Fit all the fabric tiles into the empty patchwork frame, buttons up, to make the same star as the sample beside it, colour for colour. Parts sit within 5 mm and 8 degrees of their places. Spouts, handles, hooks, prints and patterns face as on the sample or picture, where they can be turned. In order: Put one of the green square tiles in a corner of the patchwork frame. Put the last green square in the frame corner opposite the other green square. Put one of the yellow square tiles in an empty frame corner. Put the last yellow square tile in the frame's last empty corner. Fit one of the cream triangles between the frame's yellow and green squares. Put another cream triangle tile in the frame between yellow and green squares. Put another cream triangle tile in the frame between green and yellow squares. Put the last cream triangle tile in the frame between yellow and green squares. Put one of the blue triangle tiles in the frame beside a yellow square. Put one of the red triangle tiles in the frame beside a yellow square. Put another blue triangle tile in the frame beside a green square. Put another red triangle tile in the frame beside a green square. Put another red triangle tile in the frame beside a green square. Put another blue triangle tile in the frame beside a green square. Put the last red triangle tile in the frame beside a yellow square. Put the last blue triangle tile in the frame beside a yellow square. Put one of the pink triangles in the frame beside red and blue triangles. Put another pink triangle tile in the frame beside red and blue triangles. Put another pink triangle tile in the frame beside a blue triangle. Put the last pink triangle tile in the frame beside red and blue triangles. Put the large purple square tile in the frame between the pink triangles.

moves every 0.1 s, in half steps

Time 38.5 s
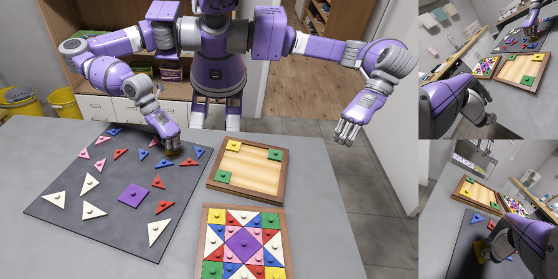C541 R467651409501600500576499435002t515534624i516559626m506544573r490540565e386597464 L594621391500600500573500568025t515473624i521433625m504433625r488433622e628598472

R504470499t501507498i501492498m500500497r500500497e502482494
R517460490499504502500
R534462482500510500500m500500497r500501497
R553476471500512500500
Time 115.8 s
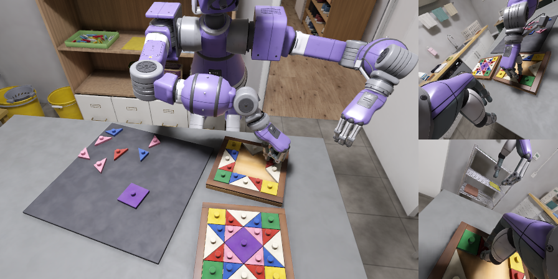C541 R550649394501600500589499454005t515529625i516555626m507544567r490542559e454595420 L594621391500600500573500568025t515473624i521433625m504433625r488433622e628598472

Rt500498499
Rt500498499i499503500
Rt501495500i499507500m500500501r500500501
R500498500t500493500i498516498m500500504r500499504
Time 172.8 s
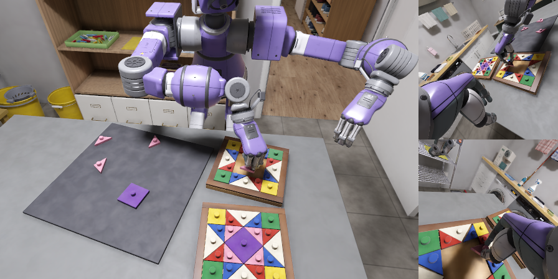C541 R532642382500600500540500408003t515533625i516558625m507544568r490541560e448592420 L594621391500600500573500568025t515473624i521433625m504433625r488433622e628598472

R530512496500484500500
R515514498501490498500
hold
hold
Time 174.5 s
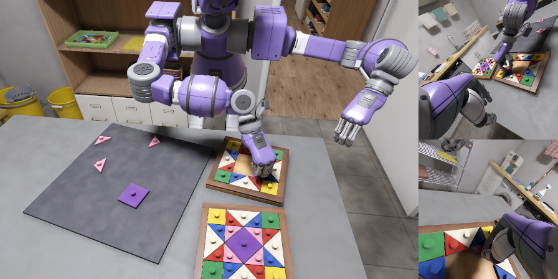C541 R538649380500600500546500411003t515533625i516558625m507544568r490541560e452597420 L594621391500600500573500568025t515473624i521433625m504433625r488433622e628598472

Rt500498500i500502500
Rt500497500i500502500
Rt500497500i500503500
Rt500495500i499507500m500500502r500500502
R500498500m500499504r500499504
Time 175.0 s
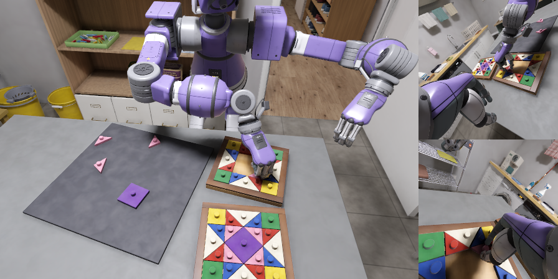C541 R538649380500600500546500411008t515529625i516561625m507544568r490541560e452597420 L594621391500600500573500568025t515473624i521433625m504433625r488433622e628598472

R498486499t500498500r500499505
R496472501500496500500m499499503
R483470508500490500500m499500502r500500502
R465474515500484500500m500500502r500500501e453480504
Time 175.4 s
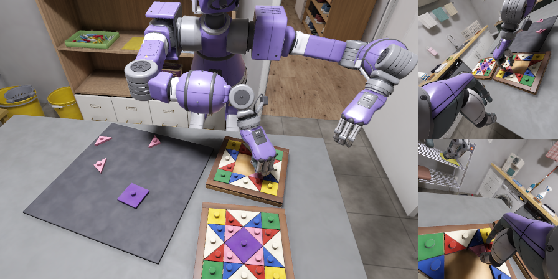C541 R536644381500600500550500413013t515527625i515567625m506543572r490540565e450595420 L594621391500600500573500568025t515473624i521433625m504433625r488433622e628598472

R446486525500480500500m500501502
R432496531500478500500
R422500537502476501500
R413500541502476501500e400496533
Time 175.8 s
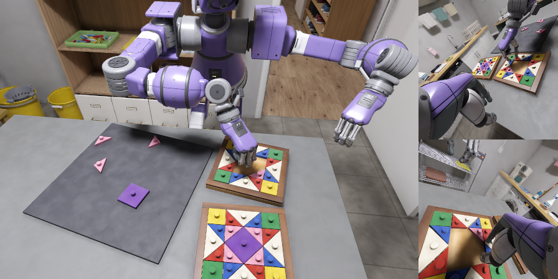C541 R522642387500600500563500422014t515527625i515567626m506544574r490540566e432593424 L594621390500600500573500568025t515473624i521433625m504433625r488433622e628598472

R408500542500476500500
R408500542500476500500
R410500542502476501500
R408502542502474501500
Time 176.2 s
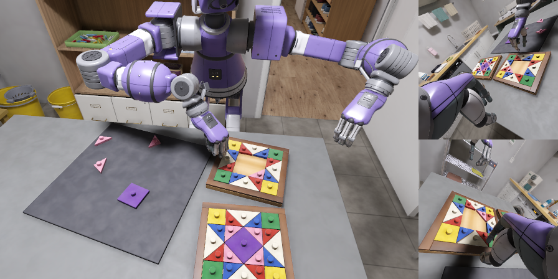C541 R504642395500600499575499434014t515527625i515567626m506544574r490540566e411593434 L594621391500600500573500568025t515473624i521433625m504433625r488433622e628598472

R410502542502476501500e420490568
R410500542502476501500
R411500540502476501500
R410500542502476501500
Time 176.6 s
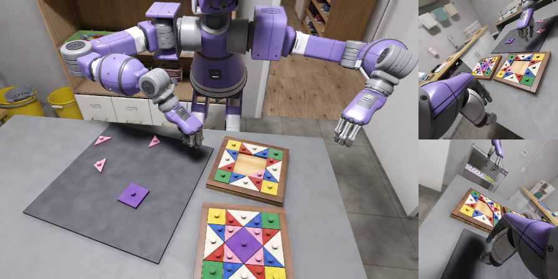C541 R482642405501600499587499450014t515527625i515567626m506544574r490540566e394592450 L594621391500600500573500568025t515473624i521433625m504433625r488433622e628598472

R408500542502476501500
R411500540501476502500
R417502538501474502500
R427504534502476501500
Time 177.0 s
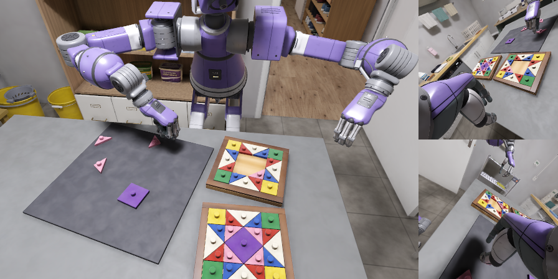C541 R463642414500600499595500468014t515527625i515567626m506544574r490540566e383593468 L594621391500600500573500568025t515473624i521433625m504433625r488433622e628598472

R439512525502478501500
R453518521502480501500
R472518513500486500500
R486516507500492500500e498496508
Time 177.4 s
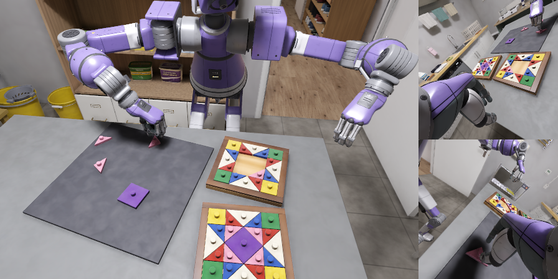C541 R452646419500600500598499481014t515527625i515567626m506544574r490540566e380594477 L594621391500600500573500568025t515473624i521433625m504433625r488433622e628598472

R494510500
hold
hold
hold
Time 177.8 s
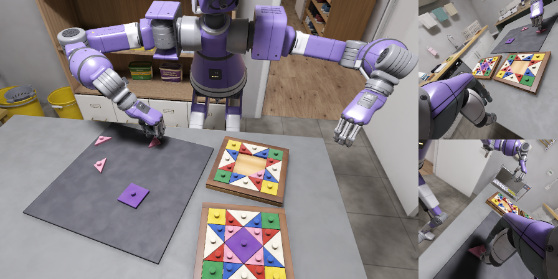C541 R452647419500600500598500482014t515527625i515567626m506544574r490540566e380593477 L594621391500600500573500568025t515473624i521433625m504433625r488433622e628598472

R500510500t500506500i500495500
R502520501
R502520501t500506500i500494500
R500514500t500505500i501494500
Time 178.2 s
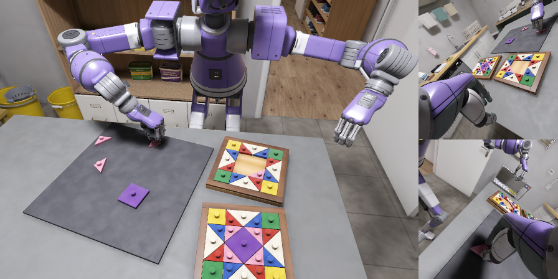C541 R452650419500600500598500482005t515533625i515562626m506544574r490540566e381594477 L594621391500600500573500568025t515473624i521433625m504433625r488433622e628598472

Rt500505500i501494500
Rt500505500i501494500
Rt500504498i500496498
Rt501505498i501495498m500500497r500501498
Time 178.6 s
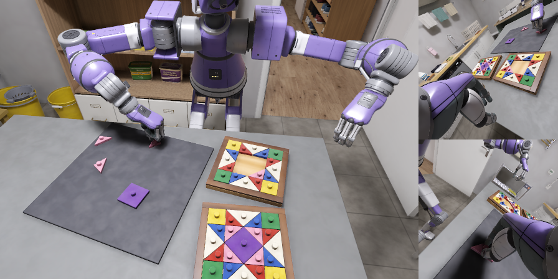C541 R452651419500600500598500482002t515534625i516559626m506544574r490540566e381594477 L594621391500600500573500568025t515473624i521433625m504433625r488433622e628598472

Rr500500497
Rm500500497
R500502500m500500497r500500497
R500498500
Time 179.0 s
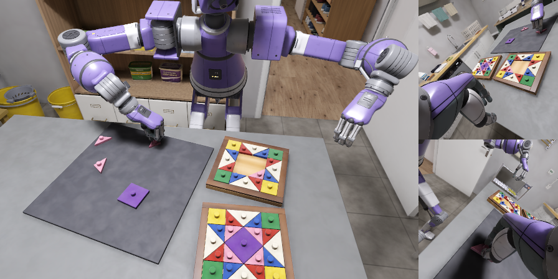C541 R452651419500600500598500482002t515534624i516559626m506544570r490540562e381594477 L594621391500600500573500568025t515473624i521433625m504433625r488433622e628598472

R500484500500498500500
R504470499500496500500
R520460495500492500500
R536462489500488500500m500500498r500501499
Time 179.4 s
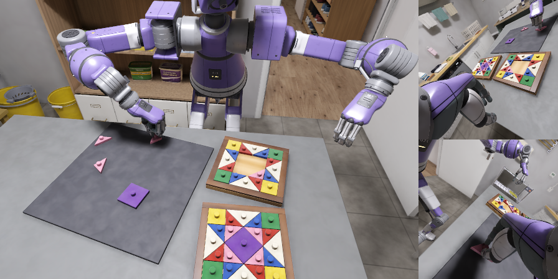C541 R455644419500600500599500487002t515534624i516559626m506544569r490541561e381593475 L594621391500600500573500568025t515473624i521433625m504433625r488433622e628598472

R556476484500486500500
R572490480500484500500
R585498477500482500500e542498414
R592500475500482500500
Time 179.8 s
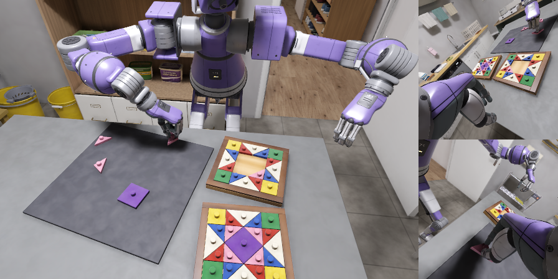C541 R468642415500600500600500498002t515534624i516559626m506544568r490542560e388593460 L594621391500600500573500568025t515473624i521433625m504433625r488433622e628598472

R595500476500482500500
R594500475500482500500
R594500475498482499500e570500424
R595500476498484499500e575496429
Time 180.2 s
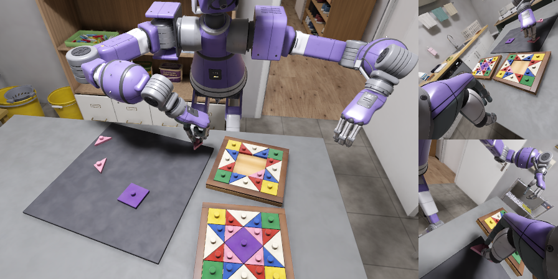C541 R492642409500600500599500513002t515534624i516559626m506544567r490542560e402593441 L594621391500600500573500568025t515473624i521433625m504433625r488433622e628598472

R594500475500484500500e579502436
R595500476501482498500e586504440
R594500475499482498500
R595500476498482499500
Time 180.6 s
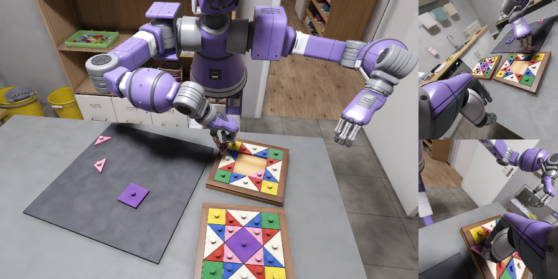C541 R513642404500600500596500526002t515534624i516559626m506544567r490542560e422594428 L594621391500600500573500568025t515473624i521433625m504433625r488433622e628598472

R594500475498484499500
R592500475500482500500
R587500478500482500500e601498477
R578500479498484499500
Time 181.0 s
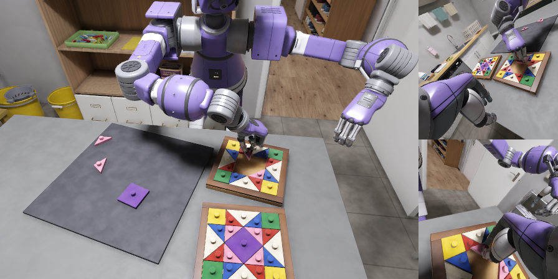C541 R532642399500600501592500539002t515535624i516559626m506544567r490542560e445595421 L594621390500600500573500568025t515473624i521433625m504433625r488433622e628598472

R560504483498484499500
R544510489498486499500
R529512493498490499500
R514512495
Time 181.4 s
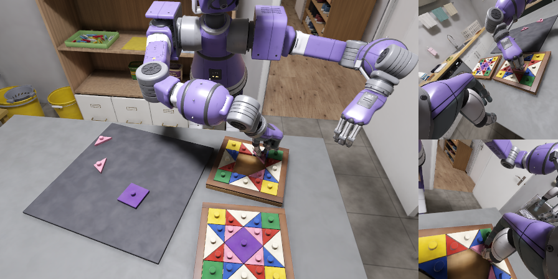C541 R541644397500600500588500548002t515535624i516559626m506544567r490542560e459596420 L594621391500600500573500568025t515473624i521433625m504433625r488433622e628598472

R505508497500498500500
hold
hold
hold
R498506499501502498500
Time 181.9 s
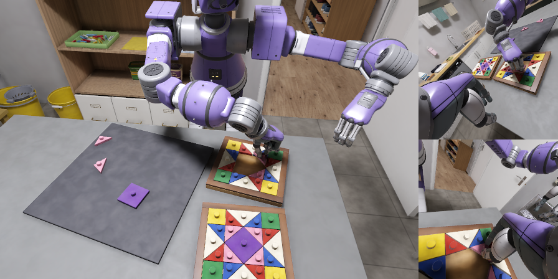C541 R542645396500600500588500548002t515535624i516559626m506544567r490542560e460597420 L594621391500600500573500568025t515473624i521433625m504433625r488433622e628598472

R499512498501504498500
R501514498501502498500
R502516501
R503512503
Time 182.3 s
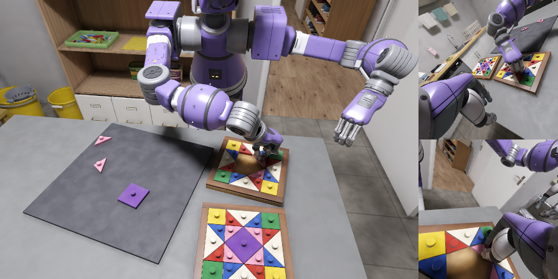C541 R542648396501600500588499547002t515535624i516559626m506544567r490542560e460599420 L594621391500600500573500568025t515473624i521433625m504433625r488433622e628598472

R505506503
R505502503
hold
R500500500
